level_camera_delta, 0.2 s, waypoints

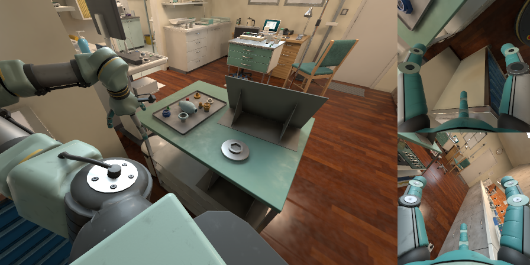R 532 311 -290, 41 7 91, 85 -37 -36, 142, tips 0 -82 147, 71 41 147, -71 41 147. L -255 366 463, -9 96 25, 68 25 -70, 142, tips 0 82 147, 71 -41 147, -71 -41 147. Base. Head 50 42. Camera 547, 0 67 74, 100 0 0

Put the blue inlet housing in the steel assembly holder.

R501500501500500500500 L501500501500500500500 B493536452 E500500
